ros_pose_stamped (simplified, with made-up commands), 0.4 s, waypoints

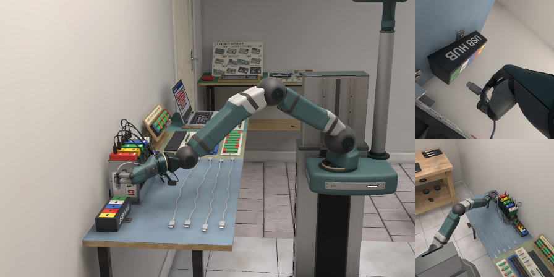R 364 -751 125, -22 -97 -12, 98 -22 0, 0, tips 17 37 106, 19 51 108, 6 45 63. Base. Camera 1790 -327 681, -95 -8 -29, -8 100 -2
pose: {position: {x: 0.3641, y: -0.7509, z: 0.1253}, orientation: {x: 0.584, y: 0.468, z: -0.519, w: 0.412}}
gripper: {position: 0.0000}
thumb: {thumb_x: 0.0174, thumb_y: 0.0368, thumb_z: 0.1064}
index: {index_x: 0.0191, index_y: 0.0513, index_z: 0.1080}
middle: {middle_x: 0.0060, middle_y: 0.0450, middle_z: 0.0628}
base: {forward: 0.0000, left: 0.0000, turn_left: 0.000}

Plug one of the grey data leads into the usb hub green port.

pose: {position: {x: 0.3620, y: -0.7554, z: 0.1241}, orientation: {x: 0.584, y: 0.469, z: -0.518, w: 0.412}}
thumb: {thumb_x: 0.0184, thumb_y: 0.0430, thumb_z: 0.1032}
index: {index_x: 0.0201, index_y: 0.0445, index_z: 0.1039}
middle: {middle_x: 0.0060, middle_y: 0.0446, middle_z: 0.0635}
base: {forward: 0.0003, left: 0.0000, turn_left: 0.000}
